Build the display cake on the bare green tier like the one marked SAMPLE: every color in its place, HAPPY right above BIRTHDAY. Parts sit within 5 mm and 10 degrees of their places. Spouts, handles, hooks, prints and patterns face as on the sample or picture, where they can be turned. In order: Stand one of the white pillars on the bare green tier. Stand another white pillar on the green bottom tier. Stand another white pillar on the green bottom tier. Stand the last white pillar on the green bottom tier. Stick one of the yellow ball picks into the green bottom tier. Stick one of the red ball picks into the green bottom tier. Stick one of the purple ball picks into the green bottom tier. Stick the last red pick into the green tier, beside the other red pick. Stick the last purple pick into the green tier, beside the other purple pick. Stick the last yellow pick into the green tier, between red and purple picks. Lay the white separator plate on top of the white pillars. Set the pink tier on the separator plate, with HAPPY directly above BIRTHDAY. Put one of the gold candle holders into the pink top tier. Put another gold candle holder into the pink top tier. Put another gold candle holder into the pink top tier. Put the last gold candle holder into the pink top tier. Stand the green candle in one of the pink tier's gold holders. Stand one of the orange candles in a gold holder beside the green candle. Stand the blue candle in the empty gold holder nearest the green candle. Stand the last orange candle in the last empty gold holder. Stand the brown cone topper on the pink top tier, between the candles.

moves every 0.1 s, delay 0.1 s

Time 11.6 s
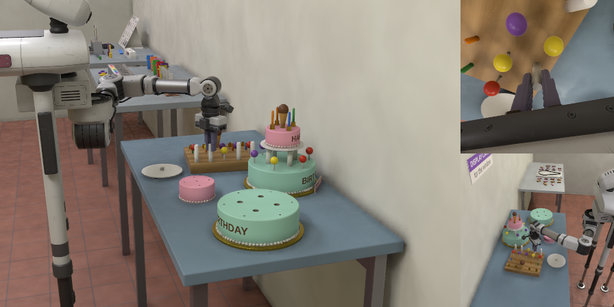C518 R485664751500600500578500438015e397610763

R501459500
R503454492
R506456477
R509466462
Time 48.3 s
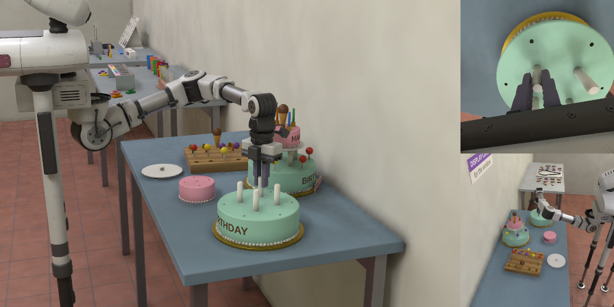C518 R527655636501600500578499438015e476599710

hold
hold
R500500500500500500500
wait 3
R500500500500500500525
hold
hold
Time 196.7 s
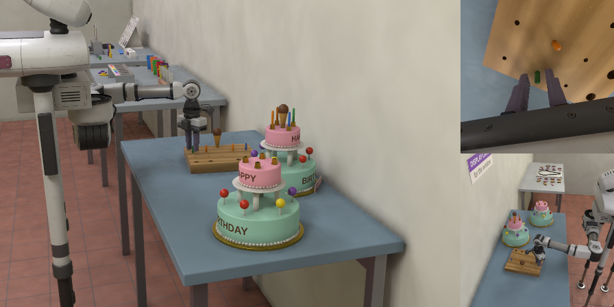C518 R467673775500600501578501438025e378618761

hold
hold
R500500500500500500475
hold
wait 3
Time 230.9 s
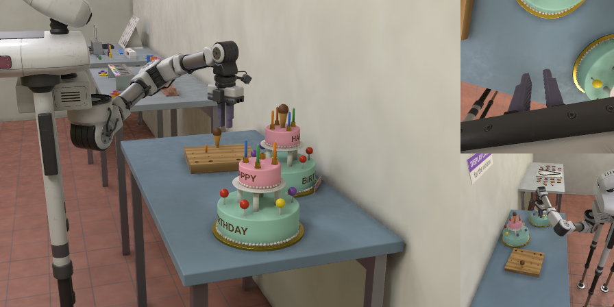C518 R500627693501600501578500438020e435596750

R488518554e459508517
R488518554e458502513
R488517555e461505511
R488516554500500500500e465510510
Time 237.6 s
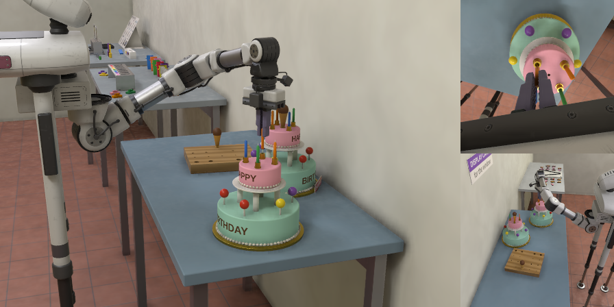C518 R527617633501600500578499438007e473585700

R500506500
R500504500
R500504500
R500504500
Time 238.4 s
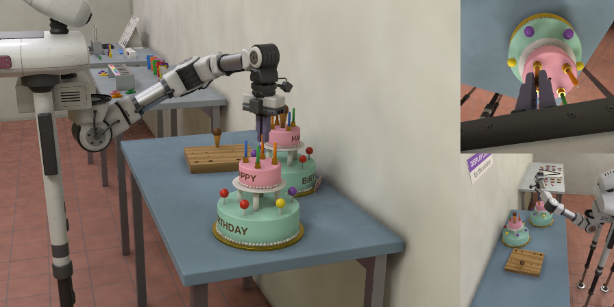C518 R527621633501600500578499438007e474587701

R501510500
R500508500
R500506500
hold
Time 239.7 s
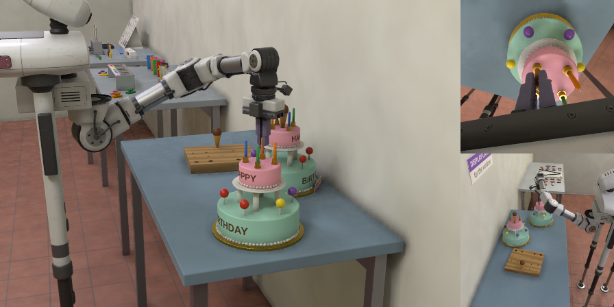C518 R527624633501600500578499438007e474587702

R500500500500500500540
R500500500500500500540
R500500500500500500540
R500500500500500500540
R500500500500500500535
hold
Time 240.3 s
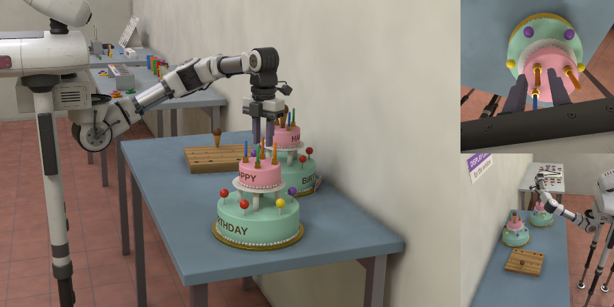C518 R527624633501600500578499438039e474587702

hold
hold
R500498500
R500491500
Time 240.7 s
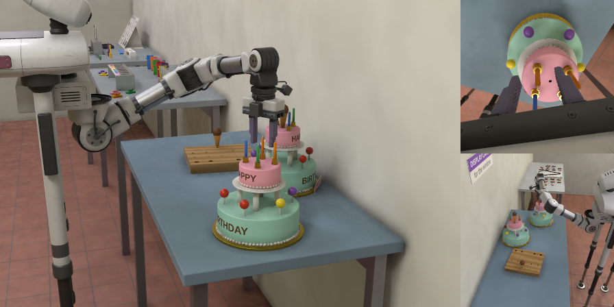C518 R527624633501600500578499438052e474587702

R500482502
R498472512
R495468524499500499500
R491477541
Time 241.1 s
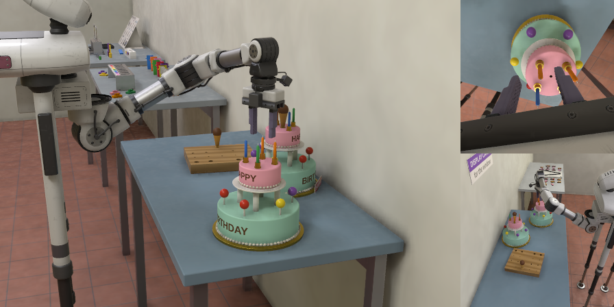C518 R527615636501600500578499438052e473585702

R488492552499500498500
R487504557498500498500
R487509557
R488511557498500499500
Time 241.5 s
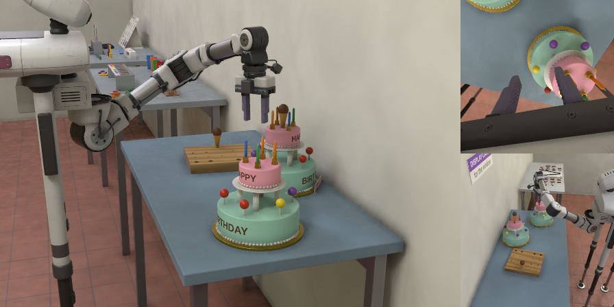C518 R522613656505600497578495438052e464584717

R488512557499500499500
R487512557499500498500
R487511557499500498500
R487511557498500498500
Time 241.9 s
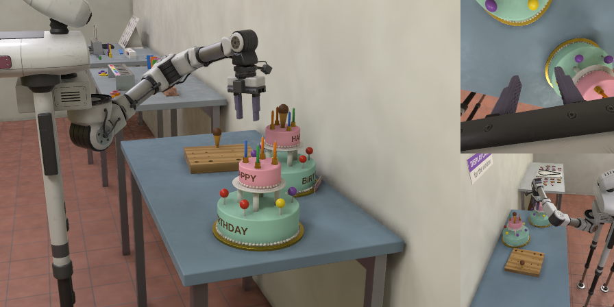C518 R517617679507600496578492438052e452589736

R488511557
R488511557499500499500
R488511557499500498500
R487511557498500498500e457507522
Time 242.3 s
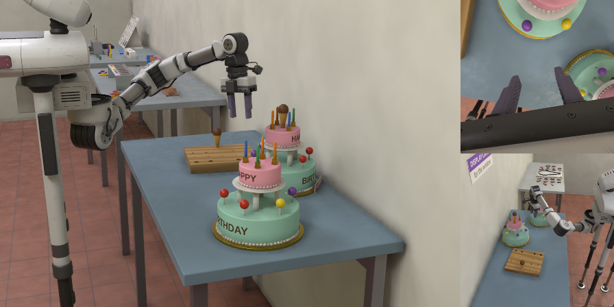C518 R512622701509599493578489438052e438597749

R487512557498500498500e456500517
R487511557
R487511557499500498500
R488511557499500498500e470515512
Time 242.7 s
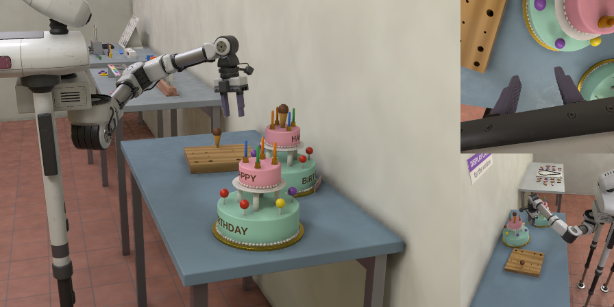C518 R506626724512599491577485438052e422600756

R487511557499500498500e468504508
R487511557499500498500e471501505
R487511557498500498500
R488512557498500498500
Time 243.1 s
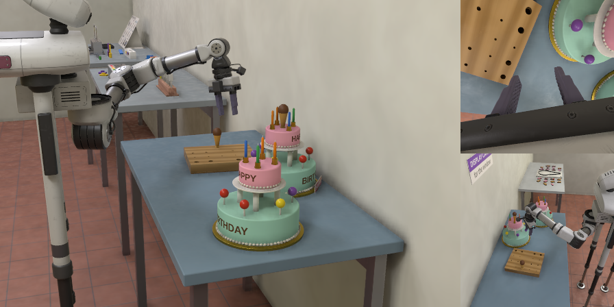C518 R501631747515598489577482438052e409603760

R488512557
R488511557499499498500
R487512557499499498500
R487515556499500498500
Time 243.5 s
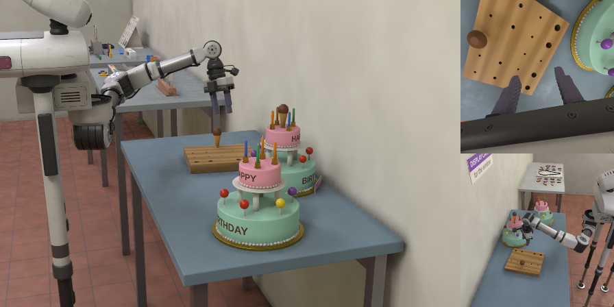C518 R496635770517598486576478439052e403608762

R488520553499500498500
R490530546499500498500
R492540536
R496546520
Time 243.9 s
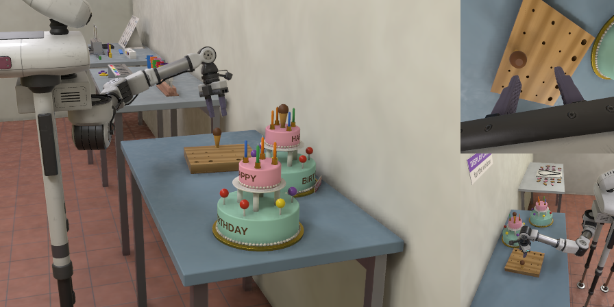C518 R491645790520597484576475440052e402614763

R499544507
R501535500
R500524499
R500512500
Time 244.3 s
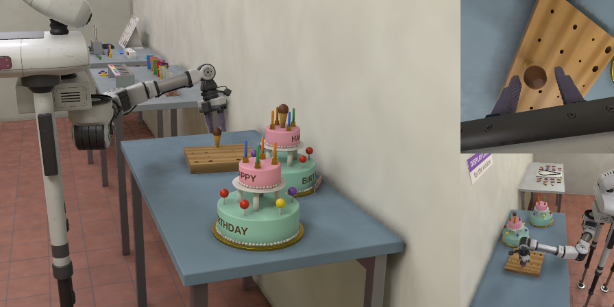C518 R490660793520597485575475439052e400623764

R500504500
hold
hold
R500500500500500500475
hold
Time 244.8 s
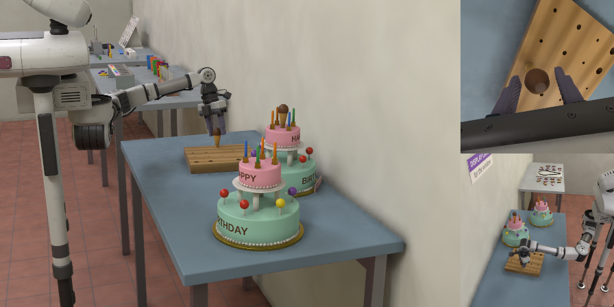C518 R490662793520597485576475439052e399625764

hold
hold
hold
R500494500
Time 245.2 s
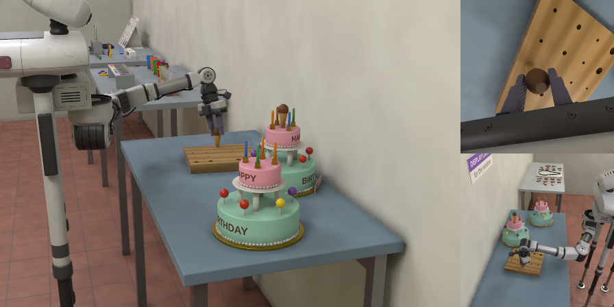C518 R490662793520597485576475439034e399625764

R500484500
R500471499500500500490
R500462499
R500459492
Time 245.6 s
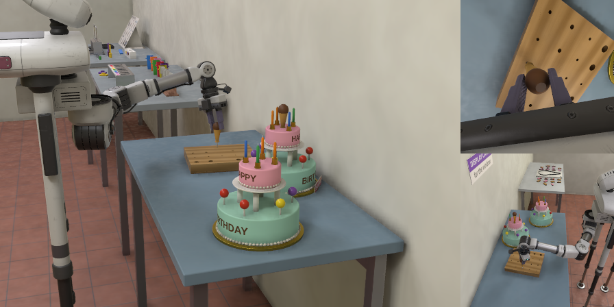C518 R490655793520597485576475439034e400622764

R501459481
R501465469
R501472461
R502480457
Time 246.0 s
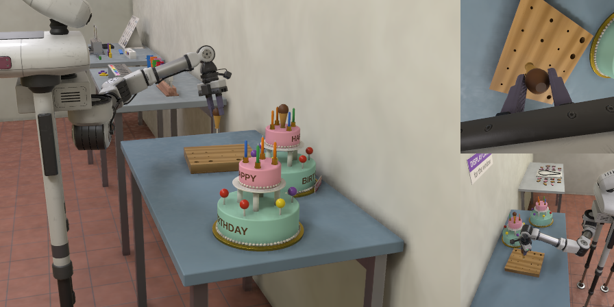C518 R490640784520597485576475439033e400614763

R502484455499501500500
R502487453
R502487453
R502487453
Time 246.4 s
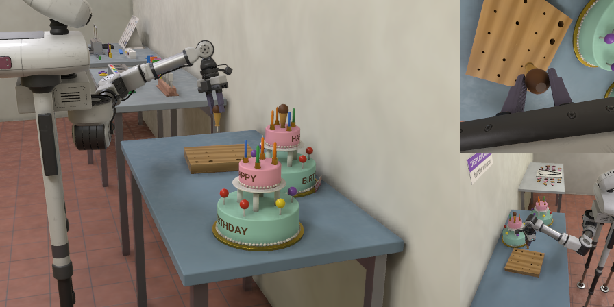C518 R491633766520597485575475439033e398611763

R502488453e500489498
R502488453e502489498
R502487453500501500500e504487497
R503487453
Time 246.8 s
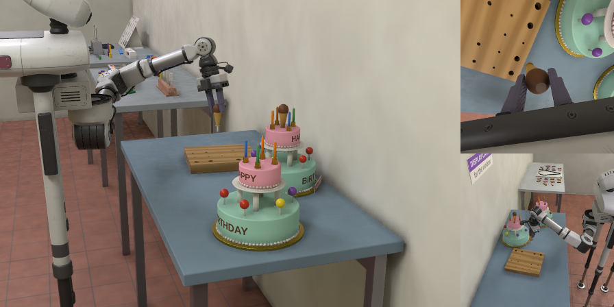C518 R492629747520597485575475439033e398606762

R503487453
R503487453
R504487454499501500500
R506487454
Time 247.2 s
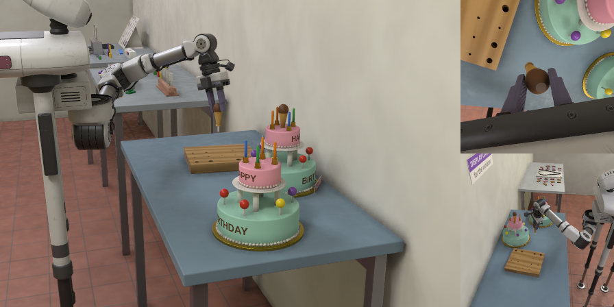C518 R494623729520597485575475438033e401601760

R507488454
R507487453
R508487453e522479489
R509487454
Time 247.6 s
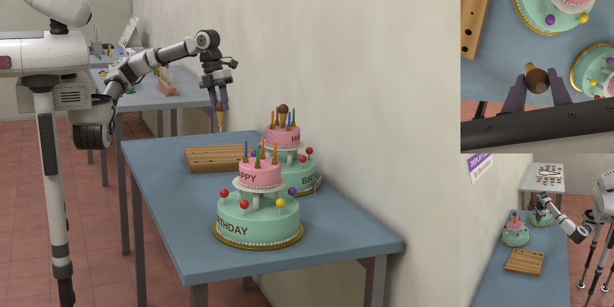C518 R497618710520597484574475438033e409595758

R510488454e531489488
R510488454500501500500e537496488
R512488455e539496486
R512487455e542498484
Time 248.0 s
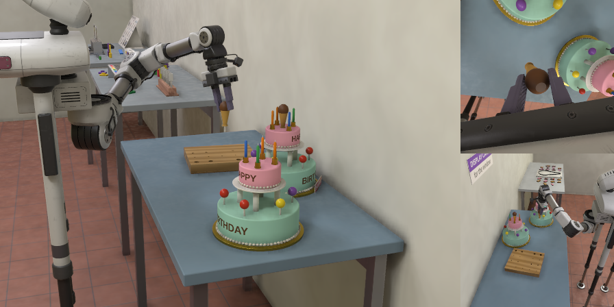C518 R501614692519597484574475437033e421590753

R513487455e540496481
R514488455e538493477
R515487456e539496475
R515487455500501500500e537495473
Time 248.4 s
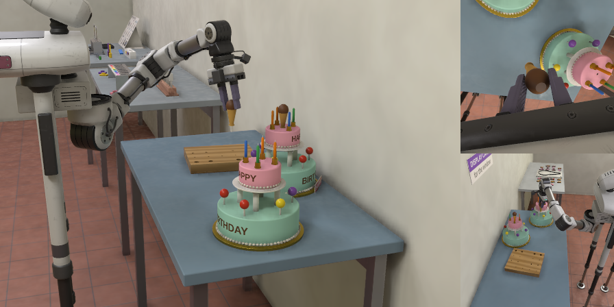C518 R506608674519597484574475437033e437587745

R516488456e533490470
R516488456e534494468
R516488456e535499466
R517488455
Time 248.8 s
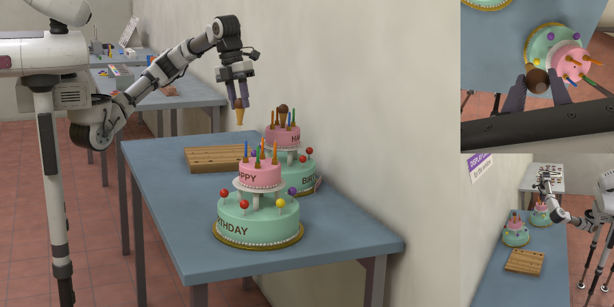C518 R513603656519597484573475437033e452585733

R517488456
R516488456500501499500e523491461
R516490456e527501459
R517497456e526505459
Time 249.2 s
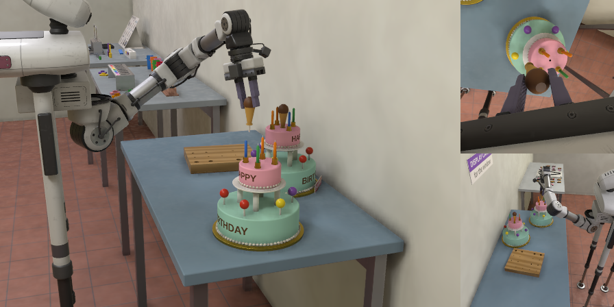C518 R520598639519597484573475436033e463582717

R516507457
R512518467
R507529481
R503531493
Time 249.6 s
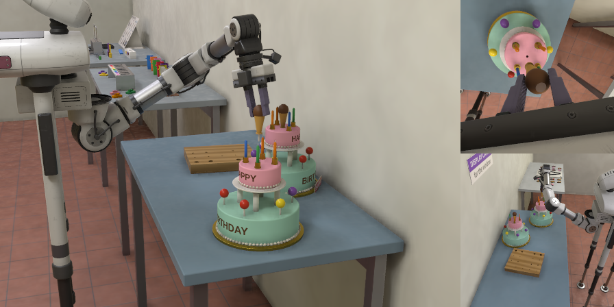C518 R525602623519597484573475436033e472584703

R501526498
R500515500
hold
R500501501
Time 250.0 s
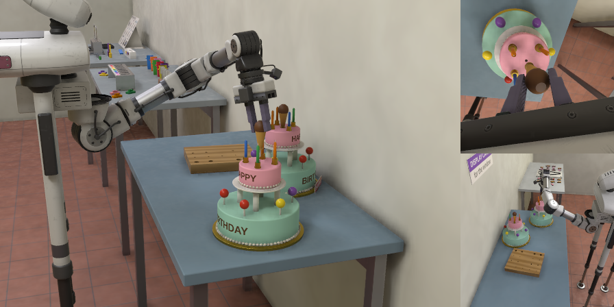C518 R526611622520597484573474436033e474588704

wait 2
R500504500499501500500
R500508500
R500509500499500499500
R500506500
